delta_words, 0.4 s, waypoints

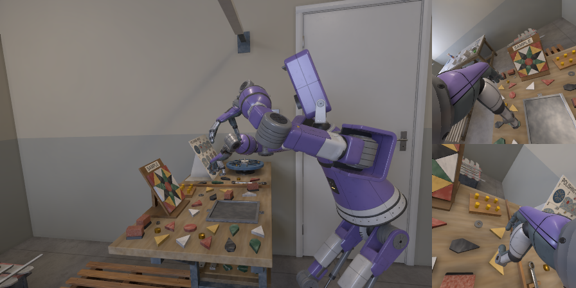R -13 380 1359, 0 100 -1, -77 1 63, 25, tips 16 19 107, 17 74 108, 6 43 74, -10 40 66. L 35 137 1055, 0 100 0, 99 0 14, 96, tips 15 12 123, 21 -106 124, 4 -106 125, -13 -107 122. Base. Camera 480, -1 15 99, 100 5 0

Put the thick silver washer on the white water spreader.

R left 62 down 21 near 15 tipaway 1 cw 32t501500500i500500500m500500500r500500499 L right 0 tipaway 0 B500500500
